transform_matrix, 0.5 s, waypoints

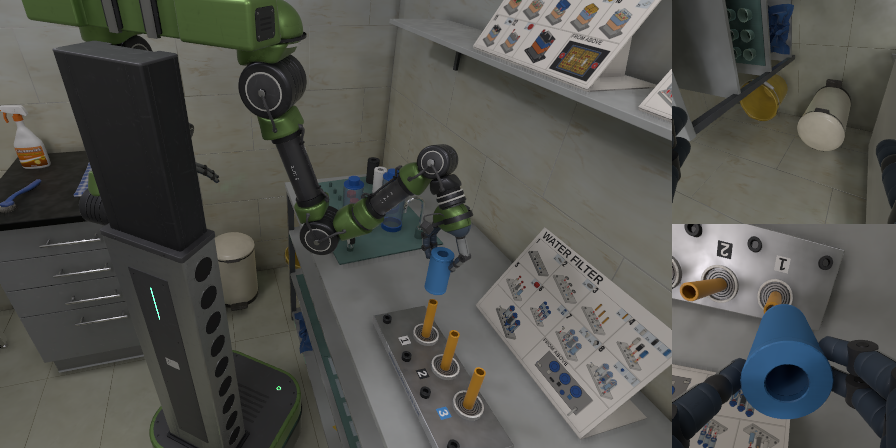R 110 -646 280, 1 1 -100, 52 85 1, 45, tips 0 -31 145, 12 32 146, -12 31 146. L 300 255 156, 41 -17 -90, -51 78 -37, 126, tips 0 75 145, 12 -74 147, -12 -74 147. Base. Camera -696 -703 883, 77 32 -56, 40 -91 4
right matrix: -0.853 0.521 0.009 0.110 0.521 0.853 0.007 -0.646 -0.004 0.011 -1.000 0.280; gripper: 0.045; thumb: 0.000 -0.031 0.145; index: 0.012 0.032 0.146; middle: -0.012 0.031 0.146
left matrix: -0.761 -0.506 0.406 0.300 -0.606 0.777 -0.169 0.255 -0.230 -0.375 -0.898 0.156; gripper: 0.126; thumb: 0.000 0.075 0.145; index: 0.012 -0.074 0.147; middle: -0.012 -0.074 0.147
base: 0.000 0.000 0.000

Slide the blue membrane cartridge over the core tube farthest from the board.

right matrix: -0.489 0.872 0.003 -0.065 0.872 0.489 0.004 -0.782 0.002 0.005 -1.000 0.280; gripper: 0.031; thumb: 0.000 -0.016 0.141; index: 0.012 0.018 0.143; middle: -0.012 0.019 0.144
left matrix: -0.761 -0.506 0.405 0.300 -0.606 0.777 -0.169 0.254 -0.230 -0.374 -0.898 0.157
